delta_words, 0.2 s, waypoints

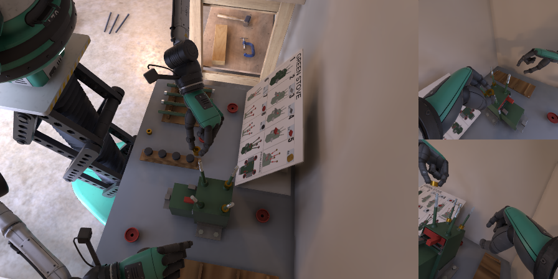R -53 653 89, 66 64 39, 69 -72 3, 20, tips 15 23 124, 15 71 125, 7 43 74, -10 40 66, -21 39 60. L -20 581 304, -17 88 -45, -75 18 63, 6, tips 16 -33 125, 15 -63 125, 7 -45 63, -10 -43 56, -22 -42 51. Base. Camera 883, 2 87 49, 100 -2 0

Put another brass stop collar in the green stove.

R right 0 open 1t500500500i500500500m500500500r500500500l500500500 L right 6 down 6 near 13 tipnear 1 ccw 1 close 6t501492498i501508498m500500500r500500500l500500500 B500500500
